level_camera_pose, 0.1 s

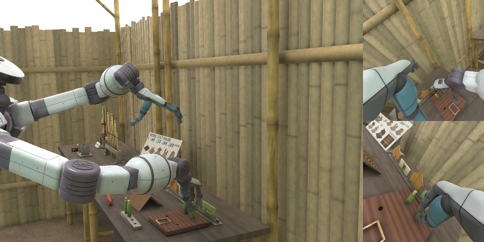R 31 592 1591, 7 100 7, 54 -9 84, 4, tips 22 47 153, 34 70 154, 9 73 154. L -113 228 1590, 0 100 0, -98 0 -21, 119, tips 21 44 130, 30 -159 130, 6 -161 132. Base. Camera 672, 0 13 99, 100 3 0
R508648648507600507554491584004t500500500i500500500m500500500 L472557648500600500402500479119t500500500i500500500m500500500 B500500500

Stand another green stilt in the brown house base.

R508651648506600506554491584000t501530487i496486494m499482491 Lt499500500
